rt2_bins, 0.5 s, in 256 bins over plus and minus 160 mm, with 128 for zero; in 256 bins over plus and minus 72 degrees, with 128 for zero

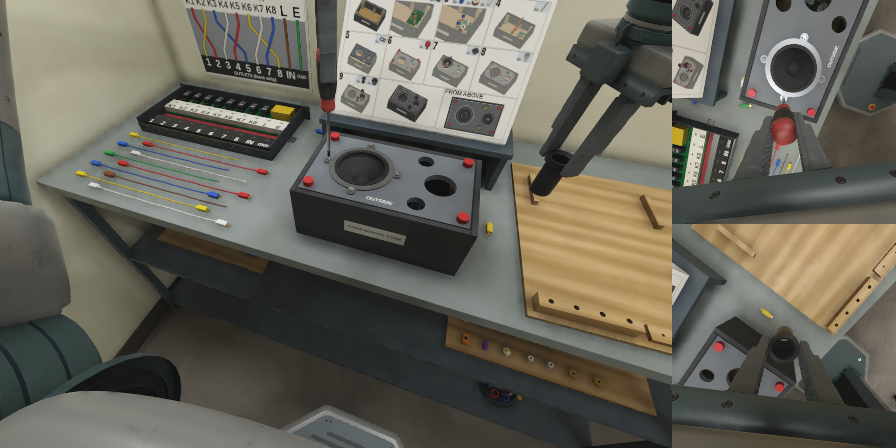R 594 -170 1036, 0 0 -100, -86 -51 0, 41. L 591 212 1114, 0 0 -100, -88 -47 0, 28. Base. Camera 128 27 1322, 60 22 -77, 34 -94 0

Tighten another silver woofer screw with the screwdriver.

0 128 128 128 128 128 128 194 129 128 128 128 128 231 218 128 128 128
